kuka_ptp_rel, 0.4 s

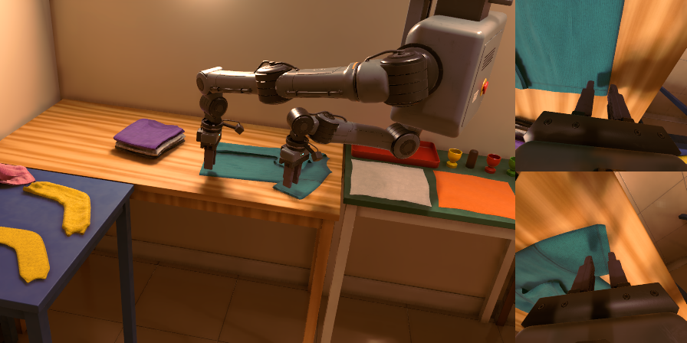R joints 10 -7 -47 95 2 -106 51, 366 79 841, 4 0 -100, 10 99 0, 27. L joints 74 4 -89 26 -74 -8 136, 635 152 842, 3 1 -100, -41 91 0, 27. Torso joints 453. Base. Camera -258 1356 1628, 45 -76 -47, -84 -54 7

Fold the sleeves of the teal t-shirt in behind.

R: PTP_REL {A1 -0.99, A2 0.43, A3 -1.18, A4 -1.45, A5 1.06, A6 1.70, A7 1.93}
L: PTP_REL {A1 -1.46, A2 -4.20, A3 -2.38, A4 -8.73, A5 2.60, A6 2.99, A7 -4.83}
